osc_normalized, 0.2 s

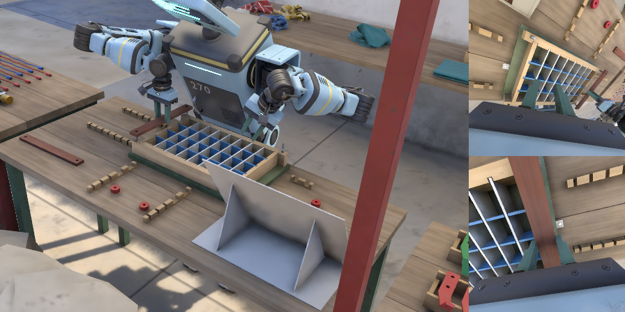R 297 -83 90, 0 1 -100, 0 -100 -1, 35. L 369 347 208, 0 -43 -90, 19 -88 43, 30. Base. Camera 1568 1088 960, -72 -47 -51, -58 81 5

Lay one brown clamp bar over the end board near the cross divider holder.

[0.001, 0.000, -0.030, 0.000, 0.000, 0.000, 0.53, 0.000, 0.000, 0.000, 0.000, 0.000, 0.000, 0.45, 0.000, 0.000, 0.000]
